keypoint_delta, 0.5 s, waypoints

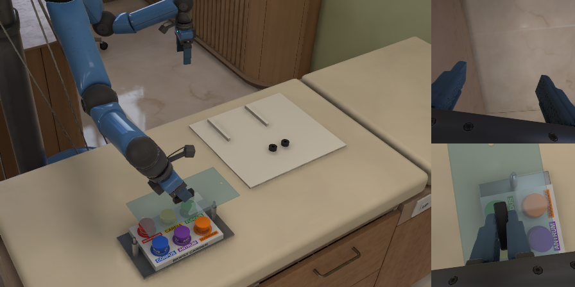R -46 1017 1026, 42 86 28, 55 0 -83, 15. L -86 1109 1906, 0 100 0, -30 0 95, 94. Base. Camera 1925, 2 63 77, 100 -4 0

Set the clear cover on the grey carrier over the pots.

R486513461507501485490501511 L500500500 B500500500
